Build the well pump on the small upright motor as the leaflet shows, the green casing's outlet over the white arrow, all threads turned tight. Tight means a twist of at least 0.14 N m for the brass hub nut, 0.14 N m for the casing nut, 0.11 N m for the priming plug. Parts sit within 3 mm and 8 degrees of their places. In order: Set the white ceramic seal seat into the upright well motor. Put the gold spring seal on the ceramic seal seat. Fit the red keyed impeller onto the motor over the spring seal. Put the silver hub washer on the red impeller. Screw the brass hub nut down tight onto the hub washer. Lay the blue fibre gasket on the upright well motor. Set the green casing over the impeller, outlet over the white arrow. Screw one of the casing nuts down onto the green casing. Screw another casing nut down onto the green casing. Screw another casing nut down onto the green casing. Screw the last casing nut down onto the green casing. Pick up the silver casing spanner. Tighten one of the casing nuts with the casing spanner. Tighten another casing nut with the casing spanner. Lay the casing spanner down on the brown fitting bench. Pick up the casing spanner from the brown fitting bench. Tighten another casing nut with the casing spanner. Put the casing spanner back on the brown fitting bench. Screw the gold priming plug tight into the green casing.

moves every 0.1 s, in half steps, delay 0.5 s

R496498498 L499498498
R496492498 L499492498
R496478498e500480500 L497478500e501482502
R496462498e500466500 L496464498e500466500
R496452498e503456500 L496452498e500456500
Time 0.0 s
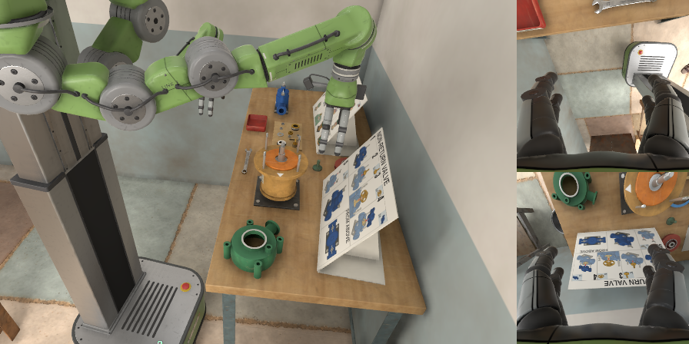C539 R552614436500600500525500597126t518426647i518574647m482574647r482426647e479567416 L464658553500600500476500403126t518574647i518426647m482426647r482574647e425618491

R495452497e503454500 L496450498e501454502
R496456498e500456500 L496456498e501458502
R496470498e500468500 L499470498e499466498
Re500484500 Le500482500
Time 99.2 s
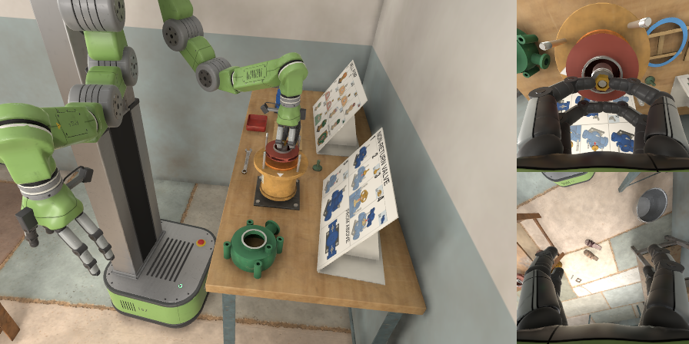C539 R417633356500600500591500459126t518426647i518574647m482574647r482426647e412597428 L532656481506600497551500586015t519515631i518483631m482495627r482506627e469617528

L480500507498614501500m500507496r500493496
L482500510500614500500
L483500514500616500500i500516492
L486500517500616500500
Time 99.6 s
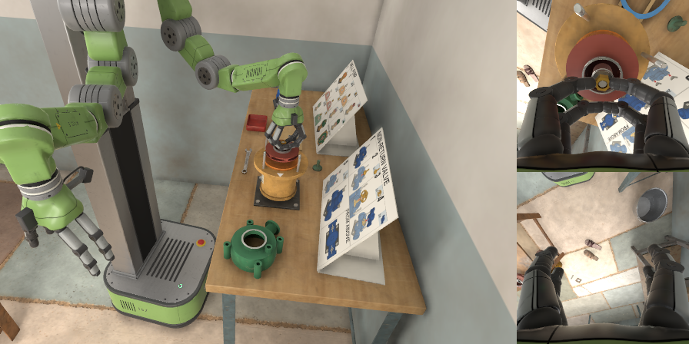C539 R417633356500600500591500459126t518426647i518574647m482574647r482426647e412597428 L529656479502600494599499515015t518515631i518484631m482495627r482506627e469615529

L490500519500614500500
L494500521500614500500
L497500521500614500500
L501500520502614499500
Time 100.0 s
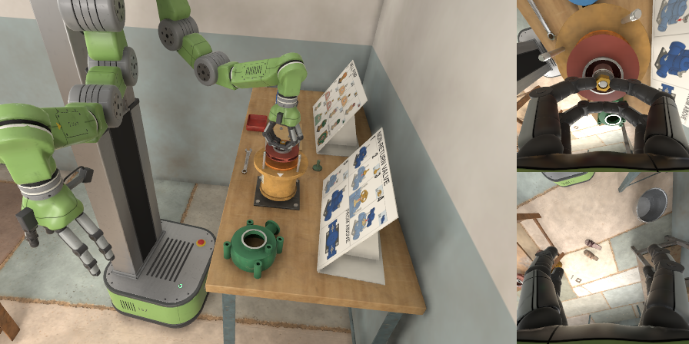C539 R417633356500600500591500459126t518426647i518574647m482574647r482426647e412597428 L525656480496600495576500435015t518515631i518484631m482495627r482506628e468611530

L504500520502616499500
L507500518500608500500
L505500512501566502500
L501500507500522500500
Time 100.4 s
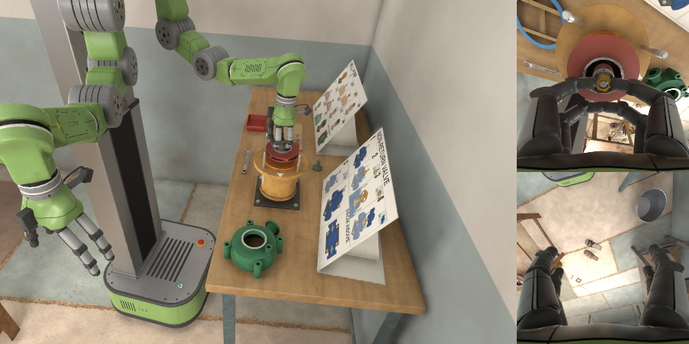C539 R417633356500600500591500459126t518426647i518574647m482574647r482426647e413597428 L524656484493600500498499400015t518516631i518484631m482495627r482506628e467607530

L498500504
L498500504500500500500
hold
hold
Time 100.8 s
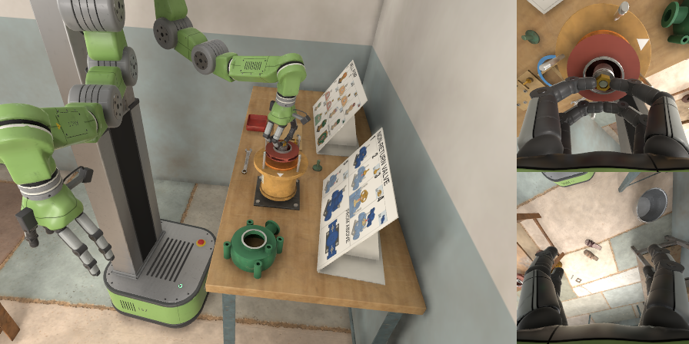C539 R417633356500600500591500459126t518426647i518574647m482574647r482426647e413597428 L525656487495600505427500432015t518515631i518484631m482495627r482506628e467602530

L498496504t500492496i500511494m500505497r500495497
L497494503500490500500t500497498i500504498m500502499r500498499
L493492498500450500500t500501500i500499500m500499500r500501500
L491492492499408498500t500502500m500499500
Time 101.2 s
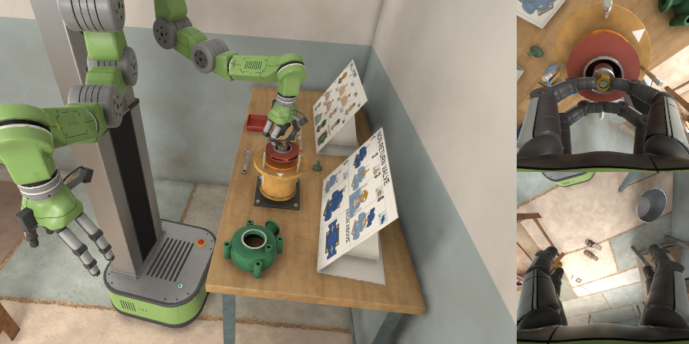C539 R417634356500600500591500459126t518426647i518574647m482574647r482426647e413597428 L525656487496600505424500435015t518515631i518485631m482495627r482506628e467602531

L492494488499388498500t500502500i500498500m500498500r500502500
L495498486500384500500t500502500i500497500m500498500r500502500
L500500484500384500500t500505500i500494500m500493501r500507501
L502500485500386500500t500505500i500496500m500489502r500510502
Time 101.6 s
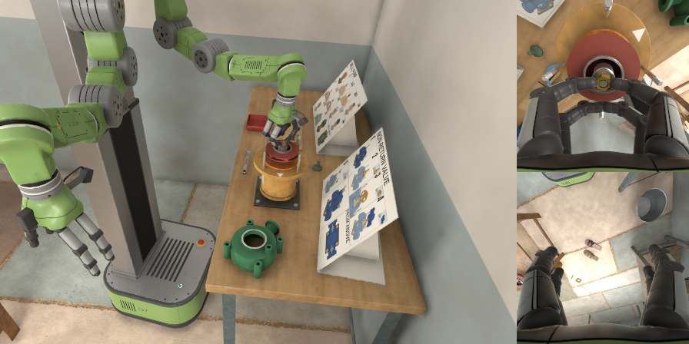C539 R417634356500600500591500459126t518426647i518574647m482574647r482426647e413597428 L525656487495600505429500430015t518516631i518484631m482495627r482507628e467603530

L505498488498386501500t500502499i500499500m500490502
L506498489498384501500t500498499r500506501
L511498491500384500500m500496501r500503501
L513498494500384500500
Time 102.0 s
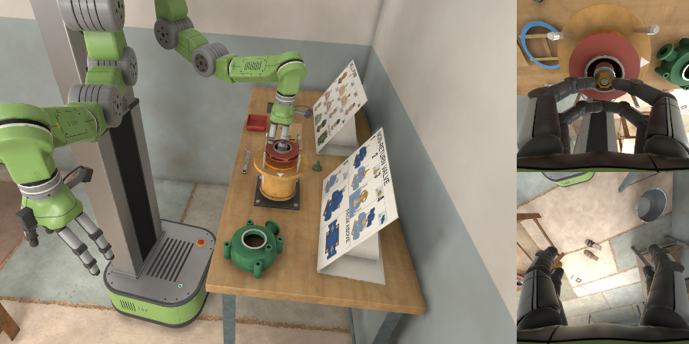C539 R417633356500600500591500459126t518426647i518574647m482574647r482426647e413597428 L524655484494600500504500400021t518519631i518482631m482492628r482509628e467608530

L514498498499386498500
L514498501499386498500
L515500505500384500500
L515500508500384500500
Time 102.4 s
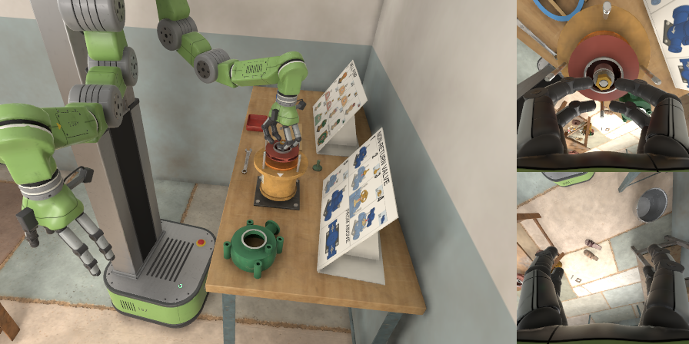C539 R417633356500600500591500459126t518426647i518574647m482574647r482426647e413597428 L525655480495600495579500439025t518521631i518480631m482482630r482519630e469612529

L512498511500386500500
L509498513500386500500
L507498518500386500500
L504498520500386500500
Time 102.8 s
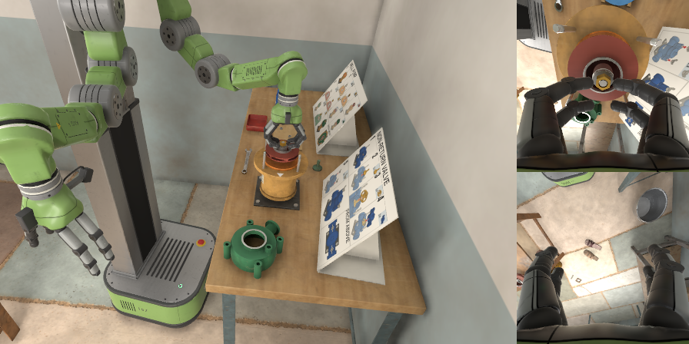C539 R417633356500600500591500459126t518426647i518574647m482574647r482426647e413597428 L529655479502600493598500521024t518520630i518480631m482480630r482519630e469616529

L501498520500386500500
L497500518500384500500
L493500517500384500500
L490500516500386500500t500497500i500503499m500502500r500497500
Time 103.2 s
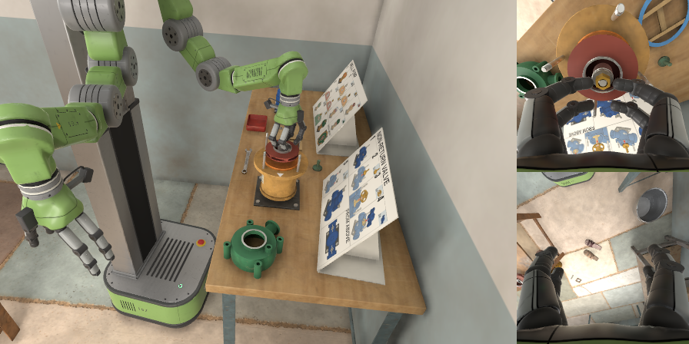C539 R417633356500600500591500459126t518426647i518574647m482574647r482426647e413597428 L532655482506600497546500589024t518520630i518480631m482480630r482519630e470618528

L486502515500386500500t500495500i500506499m500505500r500495500
L485502513499394498500
L491502508500434500500t500496500i500499500m500505500r500495500
L497502505500486500500t500502500i500499500m500505500r500495500
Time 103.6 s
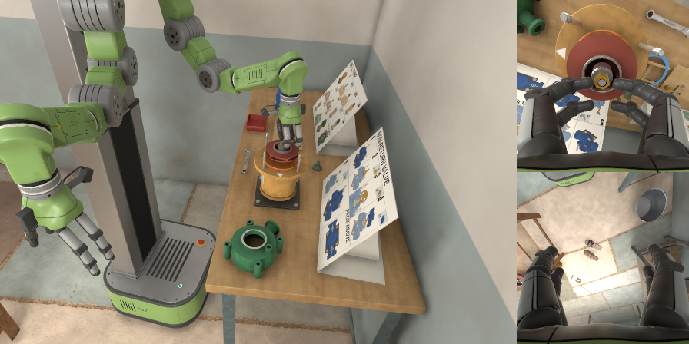C539 R417633356500600500591500459126t518426647i518574647m482574647r482426647e413597428 L532655486506600503461500592024t518520630i518480631m482480630r482519630e470619528

L504500499500546500500m500505500r500495500
L510500494500592500500m500505500r500495500
L511500491500612500500m500505500r500495500
L506498489500616500500m500505500r500495500
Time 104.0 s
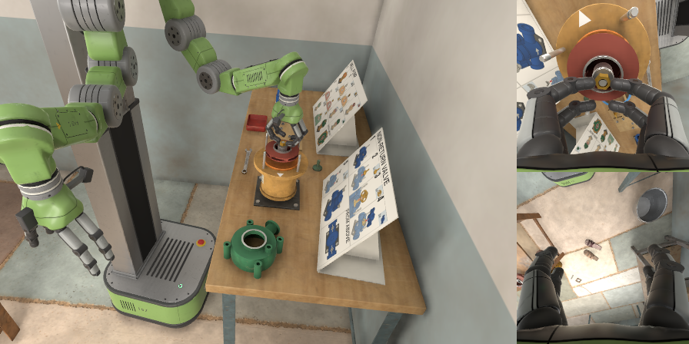C539 R417633356500600500591500459126t518426647i518574647m482574647r482426647e413597428 L530656488503600506407501537017t518516631i518483631m482484630r482515630e470620528

L504498486500616500500m500505500r500495500
L501498486500614500500t500495498i500506497m500504497r500495497
L497498487499614498500t500487494i500517491m500514490r500486490
L495500488499616498500t501482490i500525484m500522482r500478481
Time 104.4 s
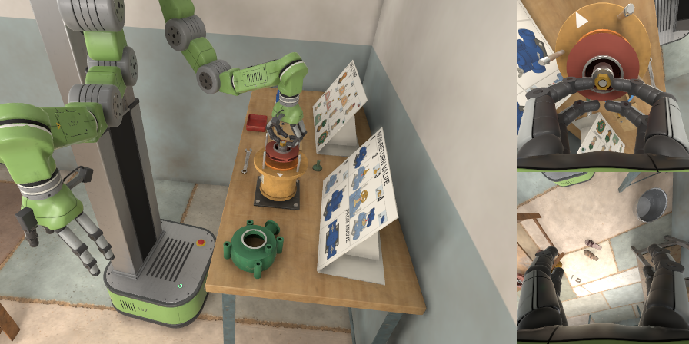C539 R417633356500600500591500459126t518426647i518574647m482574647r482426647e413597428 L531656487505600505430500572021t518518631i518481631m482490630r482509631e470619528

L492498488500614500500t501482489i500526483m500524481r500476480
L488500489500614500500t500482489i500527482r500476481
L485500492500616500500i500528481
L482500495500616500500
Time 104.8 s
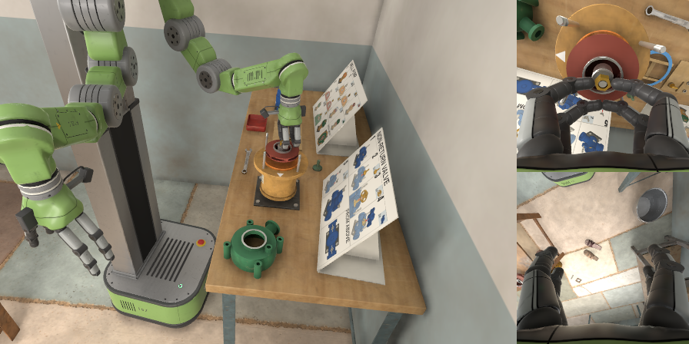C539 R417633356500600500591500459126t518426647i518574647m482574647r482426647e413597428 L532656483507600500511500599017t518516630i518483630m482493630r482506630e470618528

L482500497500614500500t500482488
L480500501500614500500
L481500506500614500500
L481500509498614501500
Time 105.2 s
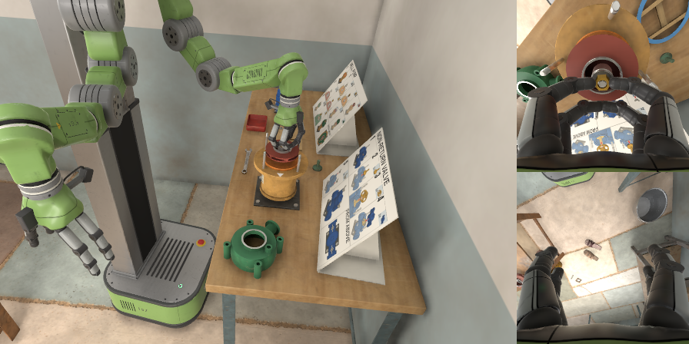C539 R417633356500600500591500459126t518426647i518574647m482574647r482426647e413597428 L531656480504600494583500556016t519515630i518483630m482495629r482505629e469617528

L482500513500614500500
L485502516500614500500
L487502519501616502500
L490502519501614502500
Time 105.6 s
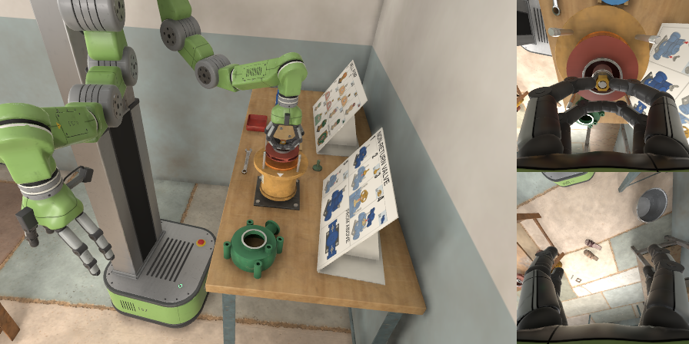C539 R417633356500600500591500459126t518426647i518574647m482574647r482426647e413597428 L527656480499600494596499472015t518515631i518483631m482494629r482505629e468614529

L494502521500614500500
L498502523500614500500
L503502521502614499500
L504502520502608499500
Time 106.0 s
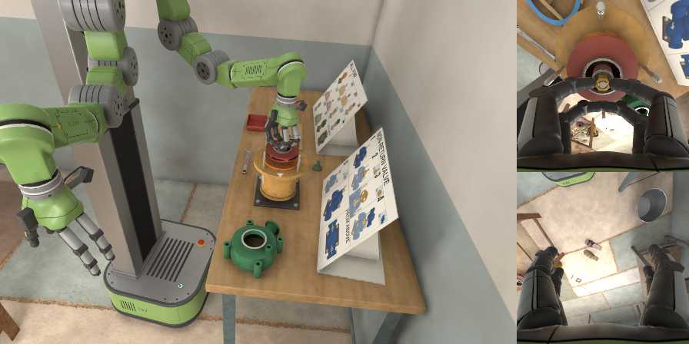C539 R417633356500600500591500459126t518426647i518574647m482574647r482426647e412597428 L524656482494600497541499409015t518515631i518483631m482494629r482505629e468610530

L502502514501568502500
hold
hold
hold
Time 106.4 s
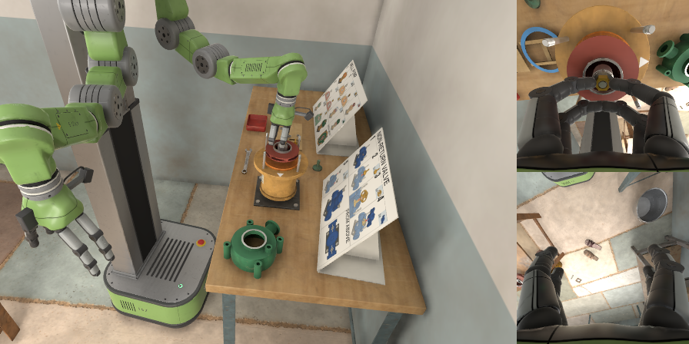C539 R417634356500600500591500459126t518426647i518574647m482574647r482426647e412597428 L524656485494600502456500410015t518515631i518483631m482494629r482505629e467605530

L497500508t500485491i500522487m500519487r500481487
L495498507502492499500t500495497i500508496m500507496r500493496
L491498502500454500500t500501500i500500501m500501500r500499500
L489498496500412500500t500502500i500499500m500499500r500501500
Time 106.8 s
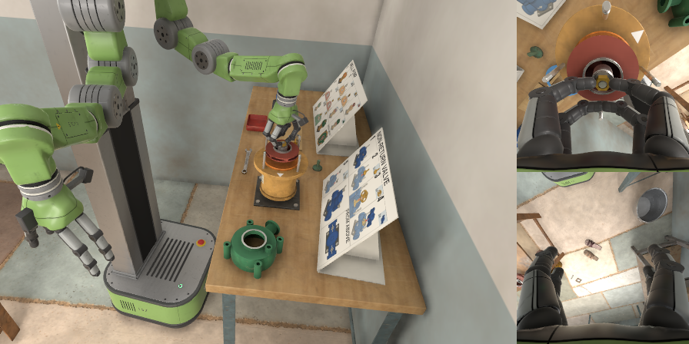C539 R417634356500600500591500459126t518426647i518574647m482574647r482426647e412597429 L525656487495600505424500435015t518515631i518483631m482494629r482505629e467603530

L491498492500394500500t500502500i500498500m500498500r500501500
L495498488499392498500t500502499i500497499m500498499r500502499
L499500487499390498500t500505500i500494500m500493500r500507500
L501500486500392500500t500506499m500489500r500512500
L504498486500394500500i500498500m500490501r500511501
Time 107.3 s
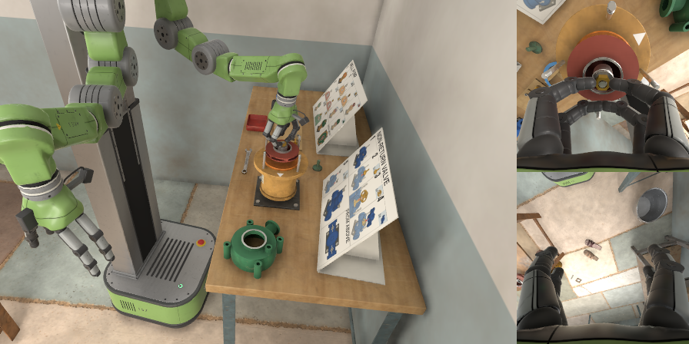C539 R417634356500600500591500459126t518426647i518574647m482574647r482426647e412597429 L524656486494600504441500420017t518516631i518483631m482493630r482506630e467605530

L506498489500392500500t501500500i500501500
L509498492500392500500t500497500i500503499
L510498494499392498500r500502500
L513500497499392498500t500498500
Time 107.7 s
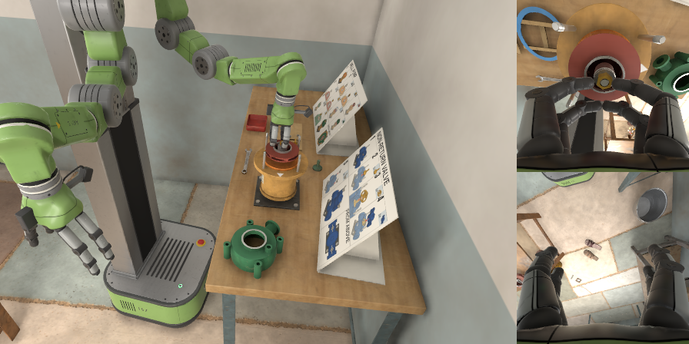C539 R417633356500600500591500459126t518426647i518574647m482574647r482426647e413597428 L524656483494600499518500402026t518521631i518479631m482489629r482510630e468609530

L514500498500394500500
L514498501498394501500
L514498504500394500500
L514498509500392500500
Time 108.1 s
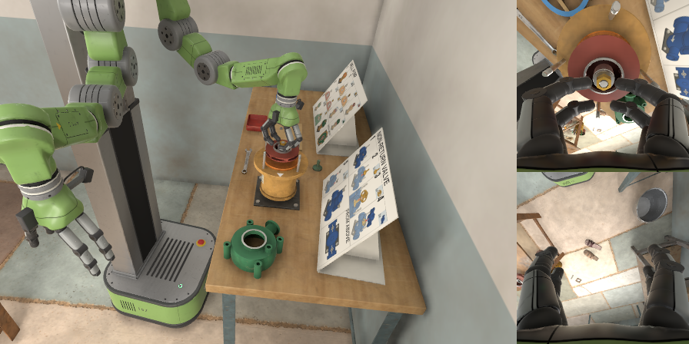C539 R417633356500600500591500459126t518426647i518574647m482574647r482426647e413597428 L526656480496600495584500446026t518521630i518479631m482481630r482519631e468614529

L511500512499392498500t500497500i500502500m500502500r500497500
L509500513499392498500t500495500i500505500m500504500r500495500
L508500515500402500500m500504500r500495500
L504500510500438500500t500497500i500499500m500505500r500495500
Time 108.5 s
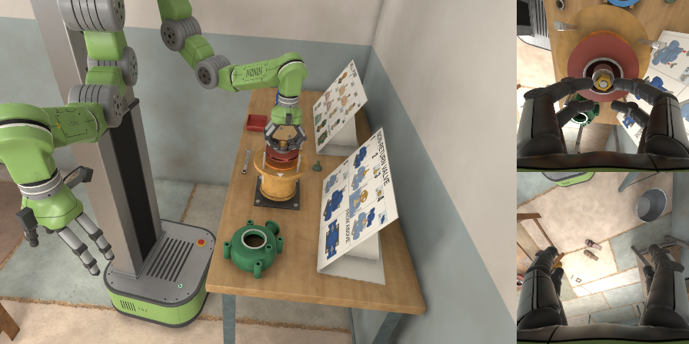C539 R417633356500600500591500459126t518426647i518574647m482574647r482426647e413597428 L529656479502600493597500524024t518520630i518480630m482481630r482520631e469616528

L500502506500484500500t500502500i500499500m500504500r500495500
L496500498500532500500m500504500r500495500
L493500492500568500500m500505500r500495500
L491500492500582500500r500495500
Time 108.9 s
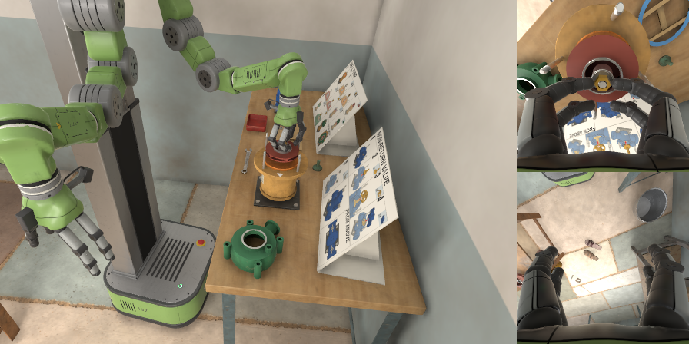C539 R417633356500600500591500459126t518426647i518574647m482574647r482426647e413597428 L532656482506600496549500587018t518517630i518482631m482483630r482517631e470618528

L490498495500578500500m500505500r500495500
L493498498500548500500m500505500r500495500
Lm500505500
Lt500494498i500507497m500505497r500495496
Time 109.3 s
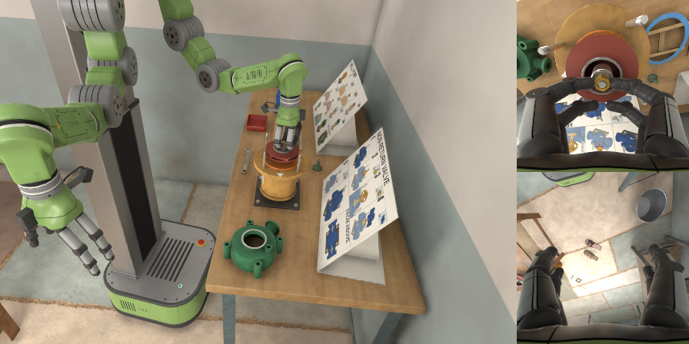C539 R417633356500600500591500459126t518426647i518574647m482574647r482426647e413597428 L532656482506600497549500587020t518518631i518481631m482488630r482511631e470618528

Lt500487494i500518491m500515490r500484489
Lt500499500i500501500m500502499r500498499
Lt500497499i500503499m500504498r500496498
L497496503t500499500i500501500m500502500r500499500
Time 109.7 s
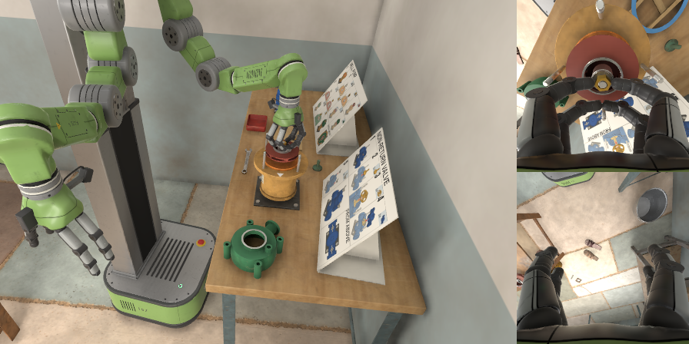C539 R417633356500600500591500459126t518426647i518574647m482574647r482426647e413597428 L531656480504600495582500557020t518518631i518481631m482493631r482506631e469617528

L498496504500494500500t500501500i500500499m500500499r500500499
L502496506500460500500i500499500m500499500r500501500
L506496510500424500500t500497500m500503500r500497500
L506498513499408498500t500490496i500510496m500511494r500489494
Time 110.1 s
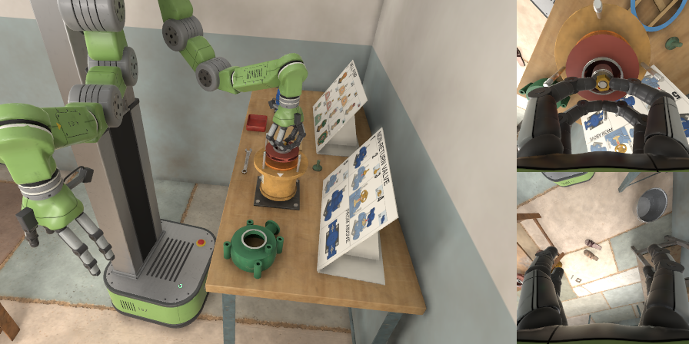C539 R417633356500600500591500459126t518426647i518574647m482574647r482426647e413597428 L531657480504600495582500557016t518516630i518483630m482494630r482506631e469617528

L505502514499410498500t500484491i500521488m500520485r500480485
L504502510500444500500t500481487i500527481m500525478r500474477
L500502503500486500500i500527482r500475479
L497502497500538500500t500481487m500525480
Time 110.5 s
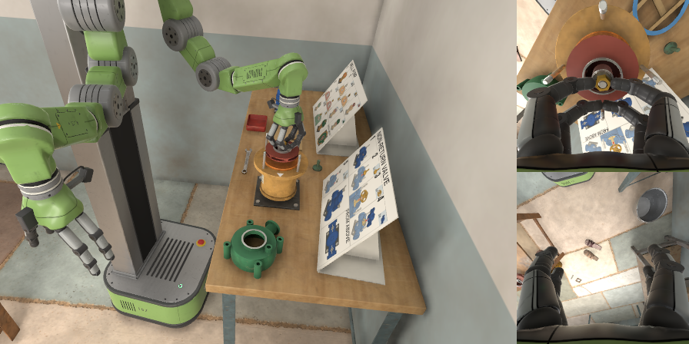C539 R417633356500600500591500459126t518426647i518574647m482574647r482426647e413597428 L531656481505600496569500573019t518517631i518482630m482493631r482507631e470618528

L495502491500578500500
L491502489500594500500
L489502491500592500500
L490502495500560500500
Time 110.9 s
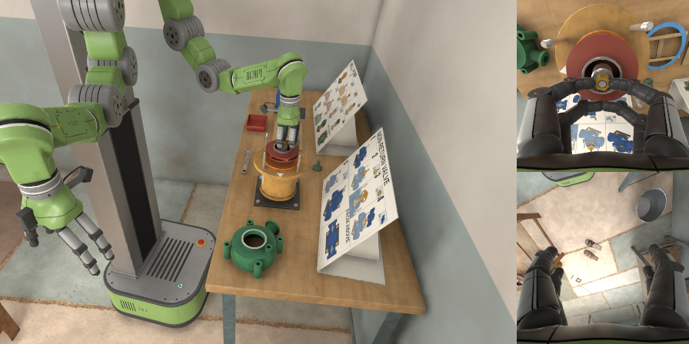C539 R417633356500600500591500459126t518426647i518574647m482574647r482426647e413597428 L532656483507600498524500597015t518514631i518483630m482495629r482505630e470618528

L494502500
L496502501498506501500
hold
hold
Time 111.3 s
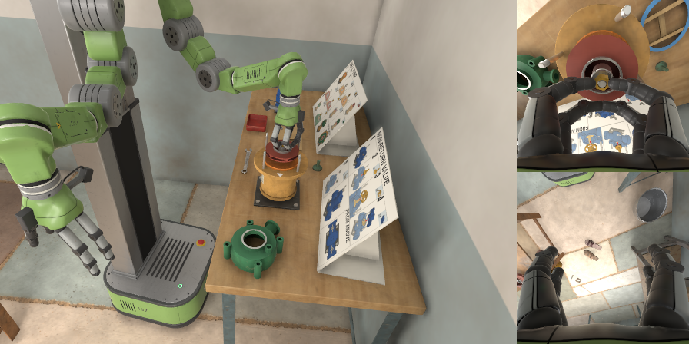C539 R417633356500600500591500459126t518426647i518574647m482574647r482426647e413597428 L531656481505600495571500571015t518514631i518483630m482495629r482505630e470617528

Lt500485491i500522487m500520486r500480486
L498500501500498500500t500495497i500508497m500508496r500492496
L500500503500484500500t500501500i500500501m500501500r500499500
L501500504500470500500t500498499m500500501
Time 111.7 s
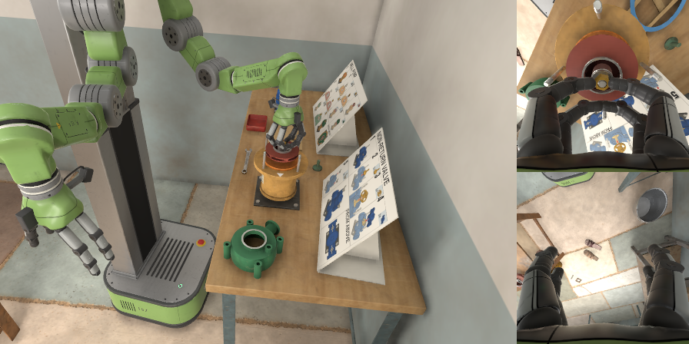C539 R417633356500600500591500459126t518426647i518574647m482574647r482426647e413597428 L531656480504600494582500557015t518514631i518483630m482495629r482505630e470617528

L502500506500464500500t500490495i500510495m500510494r500489493
L502502506500464500500t500483490i500521487m500520485r500480485
L500502506500476500500t500480487i500527481m500526478r500474478
L497502503500498500500
L493502498500534500500
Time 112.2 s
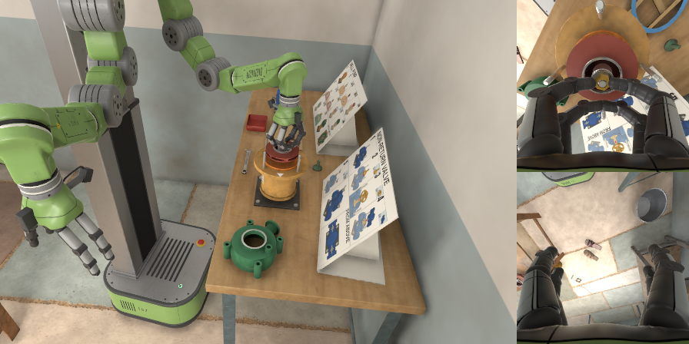C539 R417633356500600500591500459126t518426647i518574647m482574647r482426647e413597428 L531656480505600495577500564016t518515631i518483631m482494631r482506631e470617528

L490502495500558500500
L490502498498544501500m500525480r500475480
L493502501498518501500
hold
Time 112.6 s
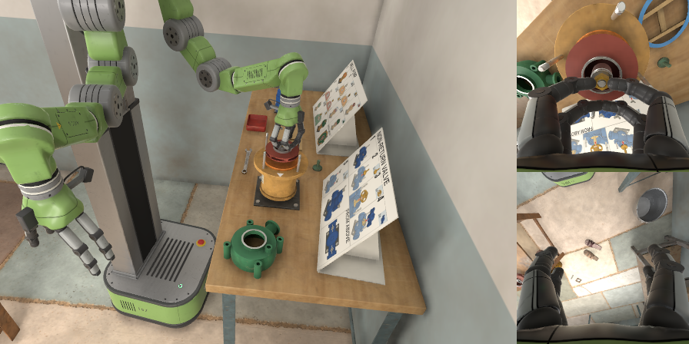C539 R417633356500600500591500459126t518426647i518574647m482574647r482426647e413597428 L532656481506600496562500578013t518513630i518483630m482495630r482505630e470618528

hold
L489502499500540500500
L485502498500578500500
L483502499500592500500
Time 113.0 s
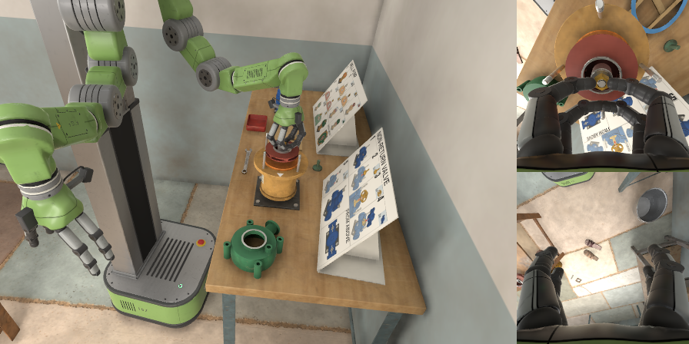C539 R417633356500600500591500459126t518426647i518574647m482574647r482426647e413597428 L531656480504600494582500557013t518513631i518483630m482495630r482505630e470617528

L480502501500594500500
L480502504498594501500
L482502507498588501500
L487502506500556500500
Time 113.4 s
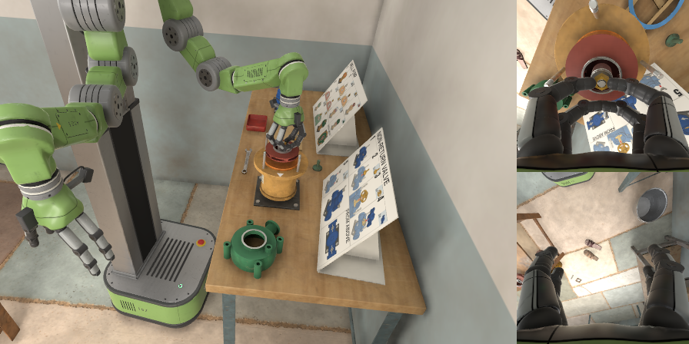C539 R417633356500600500591500459126t518426647i518574647m482574647r482426647e412597428 L530656480503600494592500540013t518513631i518483630m482495630r482504630e469616528

L492502507500522500500
hold
hold
L494500505t500485491i500522487m500520486r500480486
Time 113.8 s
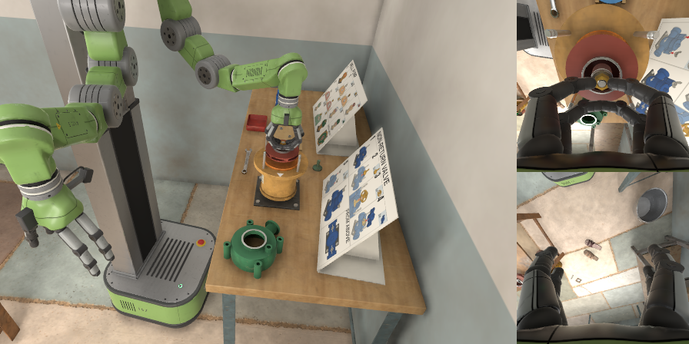C539 R417634356500600500591500459126t518426647i518574647m482574647r482426647e412597428 L527656479498600493596500473013t518513631i518484630m482495630r482504630e469614529

L495498504500494500500t500495497i500508496m500508496r500492496
L501498504500460500500t500501500i500499500m500501500r500499500
L507498502500426500500m500499500r500501500
L510500502498410501500t500501499i500497500m500499499r500501499
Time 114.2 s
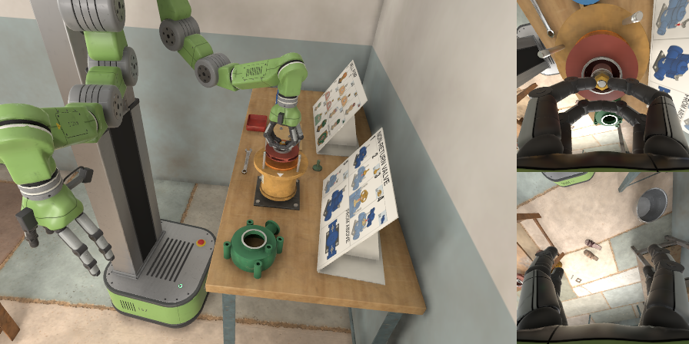C539 R417634356500600500591500459126t518426647i518574647m482574647r482426647e412597428 L526656479498600494590499457013t519513631i518484630m482495630r482504630e469614529

L511502504498406501500t500497499i500501500m500501499r500499499
L512502508500404500500t500490495i500511494m500512493r500489493
L509502508500412500500t500483491i500521488m500521486r500479486
L504502507500446500500t500480487i500527482m500526479r500474479
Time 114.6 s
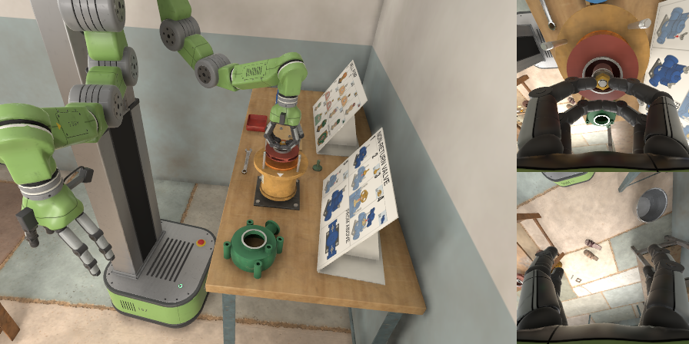C539 R417633356500600500591500459126t518426647i518574647m482574647r482426647e412597429 L527656479499600493599500484015t519515631i518483631m482493631r482506631e469615529

L498502504500486500500
L492502499500536500500
L485502498500576500500i500527481
L483502499500592500500
